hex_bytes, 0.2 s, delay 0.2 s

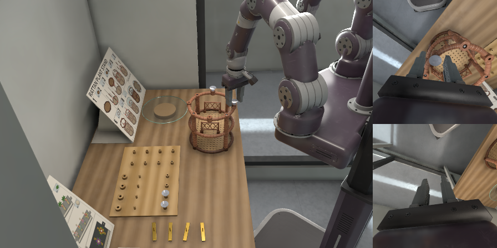R 430 701 1261, -1 100 0, -88 -1 -47, 29. L 152 796 1108, 0 100 -1, -87 -1 -49, 42. Base. Camera 1010, -3 63 77, 100 5 0

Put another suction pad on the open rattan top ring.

800800800800800800B0A8548976C78008008008CB800800800
